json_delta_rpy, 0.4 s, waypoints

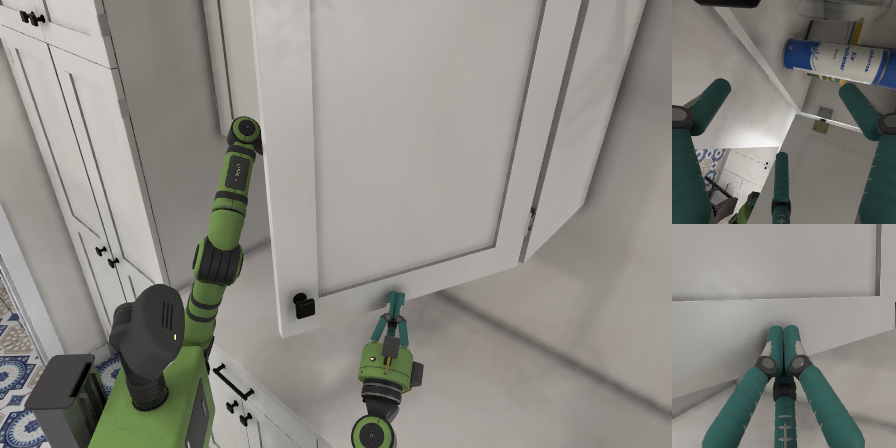R 518 1 506, 23 86 46, 81 -44 40, 2. L 436 377 565, 91 3 -40, 34 50 80, 97. Camera 393 -653 1089, 3 84 -55, 100 -3 0

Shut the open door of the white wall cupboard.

{"right": {"position": {"x": -23.3, "y": 100.4, "z": -0.6}, "rotation": {"roll": -3.2, "pitch": -0.1, "yaw": -5.2}, "grip": 0.00}, "left": {"position": {"x": -55.2, "y": 33.5, "z": -96.9}, "rotation": {"roll": -0.7, "pitch": -4.1, "yaw": -9.8}}}
